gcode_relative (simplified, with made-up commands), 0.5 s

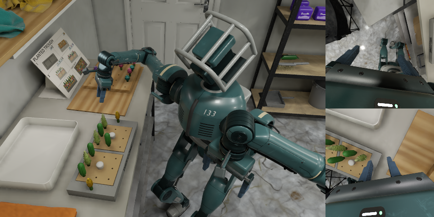R 259 -487 175, 29 -6 -96, -30 -95 -4, 41. L 319 260 352, 0 0 -100, 0 -100 0, 110. Base. Camera 727 416 960, -54 -53 -66, -71 70 2

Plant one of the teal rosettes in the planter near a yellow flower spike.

T1 G91 G1 X-44.2 Y-73.6 Z-16.6 A2.9 B4.4 C-19.0 S40.9
